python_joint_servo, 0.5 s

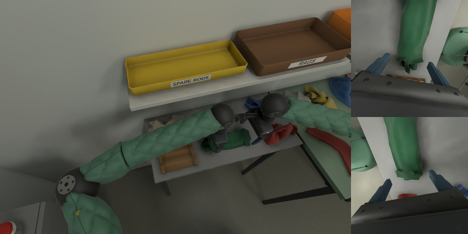R joints 78 48 -72 118 87 -98 -25, 679 -170 63, 2 7 -100, 100 6 3, 100. L joints 87 32 -84 112 89 -92 -12, 680 -5 61, 2 -6 -100, -100 5 -2, 100. Torso joints 456. Base. Camera 417 211 748, 52 -9 -85, -21 -98 -3
right.servo_j([1.361, 0.845, -1.251, 2.064, 1.519, -1.703, -0.439])
right.gripper.move(0.100)
left.servo_j([1.525, 0.550, -1.458, 1.963, 1.548, -1.600, -0.213])
left.gripper.move(0.100)
torso.move(0.456)
base.move(0.000, 0.000, 0.000)

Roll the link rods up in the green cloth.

right.servo_j([1.363, 0.837, -1.250, 2.051, 1.534, -1.713, -0.389])
left.servo_j([1.534, 0.547, -1.466, 1.950, 1.570, -1.598, -0.169])
